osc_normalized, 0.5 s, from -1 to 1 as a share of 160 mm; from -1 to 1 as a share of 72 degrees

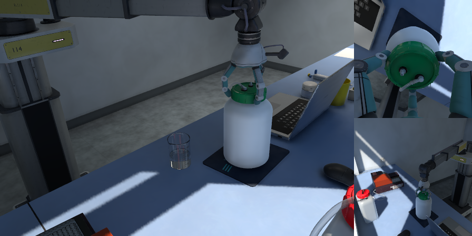R 936 347 225, 1 2 -100, 12 -99 -1, 91, tips 0 -55 145, 45 28 145, -46 25 145. Camera 1446 -327 593, -69 55 -47, 65 76 -7

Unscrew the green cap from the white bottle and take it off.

[0.002, -0.008, 0.000, -0.005, 0.000, 0.064, -0.07, 0.000, 0.000, 0.000, 0.000, 0.000, 0.000, 0.000, 0.000, 0.000]
